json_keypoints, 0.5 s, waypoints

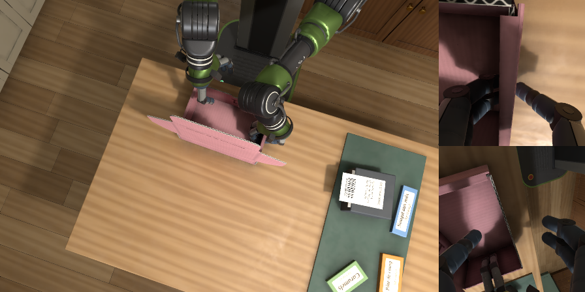R 455 -48 121, -16 27 -95, -96 17 21, 77, tips 0 -48 146, 12 46 147, -12 46 147. L 541 116 31, 11 -10 -99, 5 99 -9, 4, tips 0 11 143, 12 -10 144, -12 -10 144. Base. Camera 767 58 933, -18 -6 -98, -31 95 0
{"right": {"points": [474.1, -81.4, 235.3, 502.2, -56.7, 111.4, 408.5, -40.2, 131.6], "thumb": [0.0, -48.2, 145.8], "index": [11.5, 46.1, 146.7], "middle": [-11.5, 46.2, 146.6]}, "left": {"points": [527.8, 127.9, 149.4, 541.2, 127.9, 29.6, 540.0, 104.5, 31.8], "thumb": [0.0, 10.7, 143.0], "index": [11.5, -10.3, 144.0], "middle": [-11.5, -9.5, 144.1]}, "base": [0.0, 0.0, 0.000]}

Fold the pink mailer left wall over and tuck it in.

{"right": {"points": [522.4, -144.3, 254.3, 516.5, -116.8, 134.0, 479.0, -78.6, 159.0], "thumb": [0.0, -27.6, 145.9], "index": [11.5, 25.2, 146.8], "middle": [-11.5, 25.1, 146.6]}, "left": {"points": [527.4, 128.8, 144.9, 540.1, 127.6, 25.1, 539.1, 107.1, 27.0], "thumb": [0.0, -8.4, 133.2], "index": [11.5, -1.9, 140.8], "middle": [-11.5, 7.4, 136.3]}, "base": [-0.4, -0.1, 0.000]}
